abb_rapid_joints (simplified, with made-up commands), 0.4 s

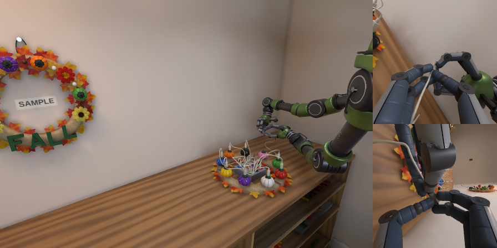R joints 6 55 36 26 -104 -106, 693 -121 167, -26 89 -37, -1 38 93, 0, tips 0 -10 129, 12 10 130, -12 1 126. L joints -48 25 59 -130 -49 -105, 665 -140 167, 94 34 -8, 29 -63 72, 0, tips 0 2 143, 12 -12 146, -12 0 145. Torso joints 614. Base. Camera -62 972 630, 79 -53 -31, -56 -83 -3
T_ROB_R: MoveAbsJ [6.2,54.6,36.4,25.5,-104.4,-105.8], v10, fine, tool0;
T_ROB_R: g_MoveTo 0.0;
T_ROB_R: Set_thumb [0.0,-10.1,129.3];
T_ROB_R: Set_index [11.5,10.5,130.0];
T_ROB_R: Set_middle [-11.5,1.1,126.5];
T_ROB_L: MoveAbsJ [-48.1,24.7,59.0,-129.6,-48.8,-105.4], v10, fine, tool0;
T_ROB_L: g_MoveTo 0.0;
T_ROB_L: Set_thumb [0.0,2.3,142.5];
T_ROB_L: Set_index [11.5,-11.7,146.1];
T_ROB_L: Set_middle [-11.5,0.1,144.7];
Set_torso [613.5];
Set_base [0.0,0.0,0.0];

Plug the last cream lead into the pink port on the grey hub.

T_ROB_R: MoveAbsJ [6.1,54.5,36.5,25.6,-104.4,-105.7], v10, fine, tool0;
T_ROB_R: Set_thumb [0.0,-2.1,125.2];
T_ROB_R: Set_index [11.5,-0.9,122.5];
T_ROB_R: Set_middle [-11.5,0.5,126.3];
T_ROB_L: MoveAbsJ [-48.2,24.7,59.0,-129.6,-48.8,-105.3], v10, fine, tool0;
T_ROB_L: Set_thumb [0.0,-1.3,139.2];
T_ROB_L: Set_index [11.5,-3.7,142.4];
T_ROB_L: Set_middle [-11.5,1.1,142.7];
Set_base [0.0,0.1,0.0];
